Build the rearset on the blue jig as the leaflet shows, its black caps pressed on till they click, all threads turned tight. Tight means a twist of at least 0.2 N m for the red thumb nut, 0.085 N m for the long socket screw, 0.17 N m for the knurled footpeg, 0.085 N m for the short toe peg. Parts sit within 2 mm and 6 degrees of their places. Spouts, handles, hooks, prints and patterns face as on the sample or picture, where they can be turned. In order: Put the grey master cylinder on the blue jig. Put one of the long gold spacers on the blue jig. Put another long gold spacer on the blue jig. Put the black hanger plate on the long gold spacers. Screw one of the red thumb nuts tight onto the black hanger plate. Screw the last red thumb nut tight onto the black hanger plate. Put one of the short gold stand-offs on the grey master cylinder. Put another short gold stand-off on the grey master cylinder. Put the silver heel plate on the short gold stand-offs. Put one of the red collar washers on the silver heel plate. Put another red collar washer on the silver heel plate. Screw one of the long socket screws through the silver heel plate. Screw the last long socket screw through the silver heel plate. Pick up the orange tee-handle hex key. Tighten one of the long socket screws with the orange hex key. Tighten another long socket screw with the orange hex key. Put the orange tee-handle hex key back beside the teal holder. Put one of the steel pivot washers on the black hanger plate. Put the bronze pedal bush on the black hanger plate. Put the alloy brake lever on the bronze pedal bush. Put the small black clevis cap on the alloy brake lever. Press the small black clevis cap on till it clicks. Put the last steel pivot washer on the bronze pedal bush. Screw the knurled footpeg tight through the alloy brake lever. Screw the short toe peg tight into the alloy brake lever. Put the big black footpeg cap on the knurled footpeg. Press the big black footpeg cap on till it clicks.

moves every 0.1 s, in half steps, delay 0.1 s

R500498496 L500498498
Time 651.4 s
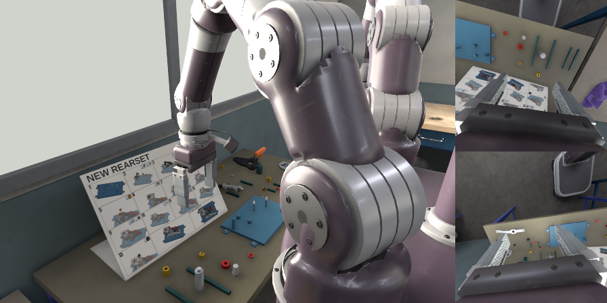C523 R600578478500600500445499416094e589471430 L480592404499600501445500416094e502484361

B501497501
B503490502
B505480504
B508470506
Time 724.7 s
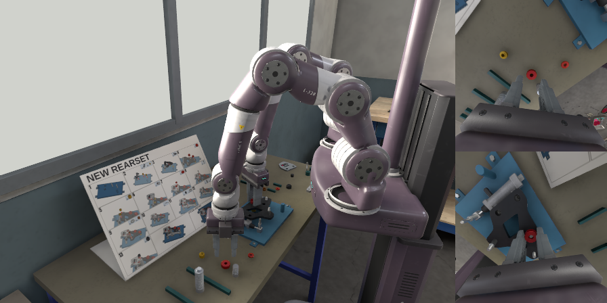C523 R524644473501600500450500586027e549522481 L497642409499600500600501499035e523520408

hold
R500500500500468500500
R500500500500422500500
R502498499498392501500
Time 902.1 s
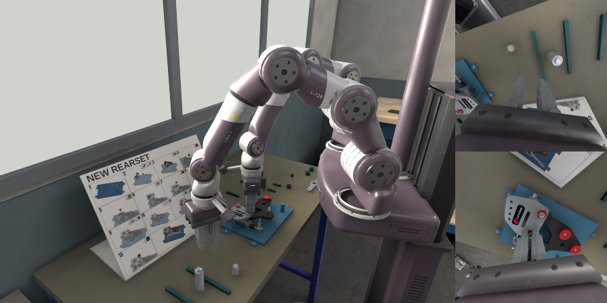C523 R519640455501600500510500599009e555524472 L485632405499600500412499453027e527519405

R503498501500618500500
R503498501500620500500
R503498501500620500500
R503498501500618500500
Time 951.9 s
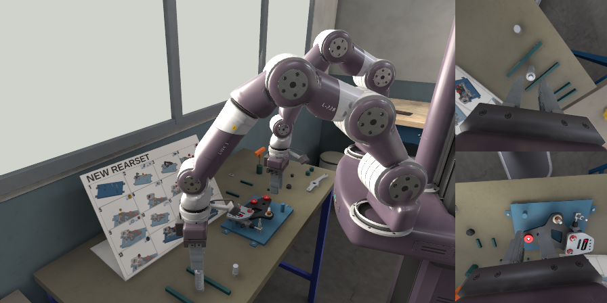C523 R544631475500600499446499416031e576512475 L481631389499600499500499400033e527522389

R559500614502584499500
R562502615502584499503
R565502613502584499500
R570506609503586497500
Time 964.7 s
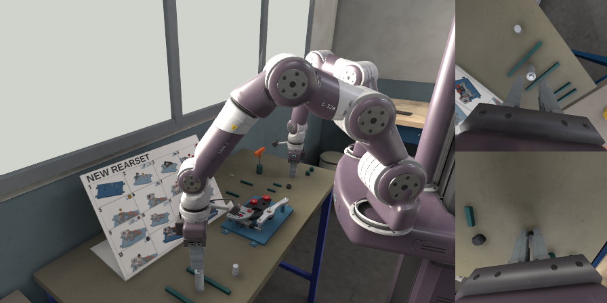C523 R574653543500600500527500596013e585529526 L480631389499600499500499400033e527522389

R474444439500478500500
R459452411498468501500
R451468395498460501500
R446478388498458501500
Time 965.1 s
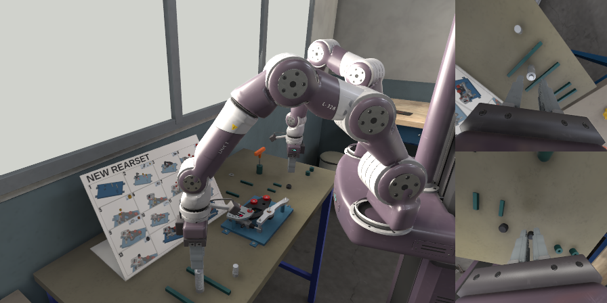C523 R568643532500600501512499599013e584519515 L481631389499600499500499400033e527522389

R445482386498458501500
R447482386496458500500
R450482387496456500500
R447482386496456502500
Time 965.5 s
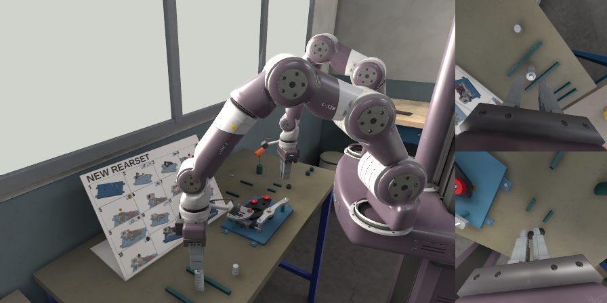C523 R557638508501600501480499598013e577515498 L480631389499600499500499400033e527522389

R447482386496458502500
R445482386498458501500
R445482386498456501500
R445482386496456500500
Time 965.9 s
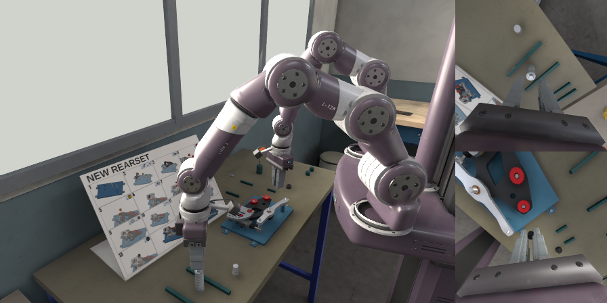C523 R545635484500600501450499587013e573513481 L480631389499600499500499400033e527522389

R447484386496458500500
R448488387498458501500
R451496395498460501500
R458510409496466500500
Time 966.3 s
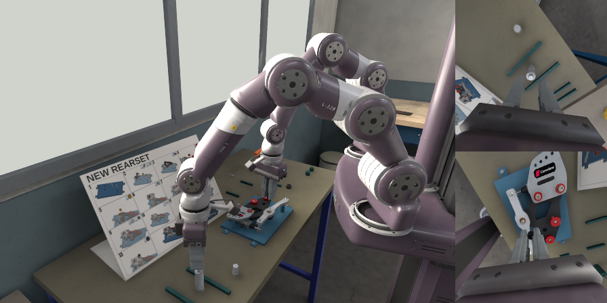C523 R534632460501600501425500567013e570515467 L480631389499600499500499400033e527522389

R467524429496474500500
R481528458498484501500
R492524482499492503500
R498514496
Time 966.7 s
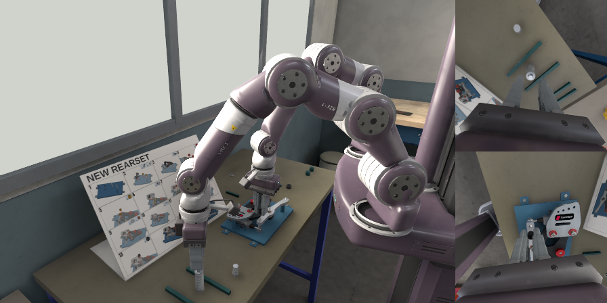C523 R527636444501600501414501551013e564521459 L480631389499600499500499400033e527522389

R503504501
hold
hold
R503502501
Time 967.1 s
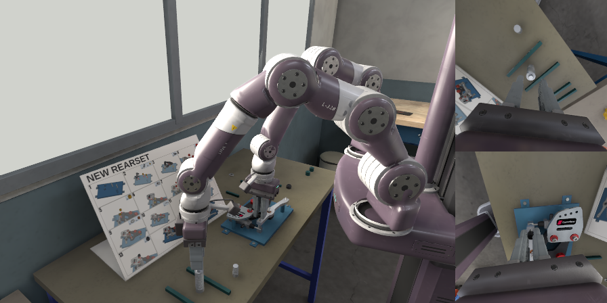C523 R526638444500600500413500550013e564523458 L480631389499600499500499400033e528522389

R503506501
R503508501
R503508501
R503506501
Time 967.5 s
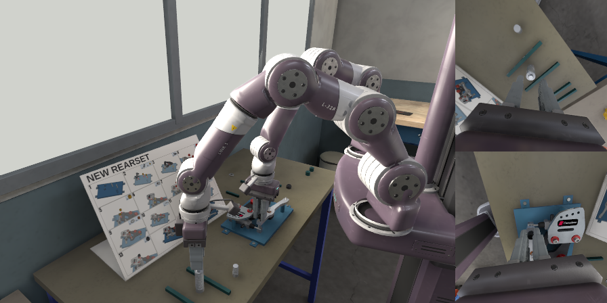C523 R526639444500600500413500550013e563523458 L480631389499600499500499400033e527522389

R503504501
R503504501
R503504501
R501504502
